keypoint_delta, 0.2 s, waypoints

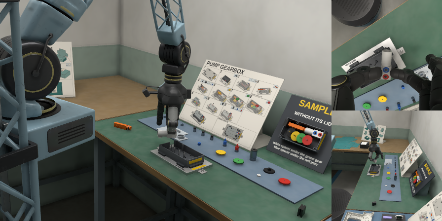R 41 485 1232, 0 100 0, -9 0 100, 15, tips 0 -21 158, 30 95 176, 0 17 161, -30 95 176. Camera 579, 2 32 95, 100 -5 0

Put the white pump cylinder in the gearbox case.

R530500480492500514508500486t500511494i500500500m500484492r500500500
